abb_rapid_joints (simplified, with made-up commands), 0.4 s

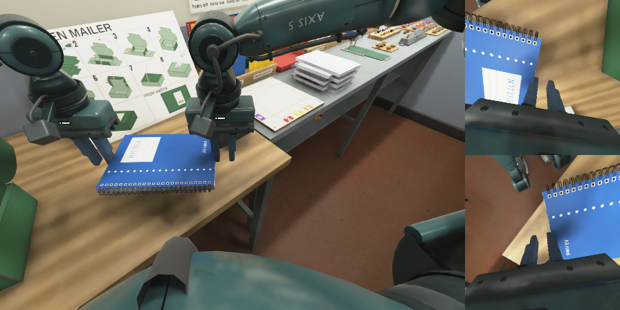R joints 121 26 -111 110 -65 77 -91, 383 -71 107, -2 -3 -100, 22 97 -3, 19. L joints 121 40 -116 107 111 -80 47, 433 171 105, -1 1 -100, 21 98 1, 18. Torso joints 268. Base. Head -14 46. Camera 107 -19 396, 67 -17 -72, -24 -97 0
T_ROB_R: MoveAbsJ [120.6,25.5,-110.9,110.3,-65.1,77.0,-90.7], v10, fine, tool0;
T_ROB_R: g_MoveTo 18.9;
T_ROB_L: MoveAbsJ [121.1,39.7,-116.2,106.8,111.2,-79.7,47.3], v10, fine, tool0;
T_ROB_L: g_MoveTo 18.1;
Set_torso [267.6];
Set_base [0.0,0.0,0.0];
Set_head [-14.0,46.2];

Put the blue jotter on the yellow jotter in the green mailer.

T_ROB_R: MoveAbsJ [118.9,28.1,-109.1,109.0,-66.6,78.8,-105.5], v50, fine, tool0;
T_ROB_R: g_MoveTo 23.6;
T_ROB_L: MoveAbsJ [124.0,41.8,-116.1,115.4,112.6,-78.3,65.3], v150, fine, tool0;
T_ROB_L: g_MoveTo 23.9;
Set_base [0.0,0.2,0.0];
Set_head [-13.9,46.0];
